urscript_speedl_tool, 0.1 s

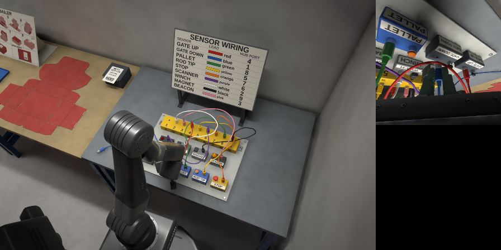R -170 1209 603, -17 80 57, -96 0 -29, 13. Base. Camera 2116, -5 84 54, 100 6 0

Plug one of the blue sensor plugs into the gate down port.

speedl(in_tool([0.018, -0.002, 0.027, 0.00, 0.00, 0.00]), a=5)
rq_move(254)
set_base([0.000, 0.000, 0.00])
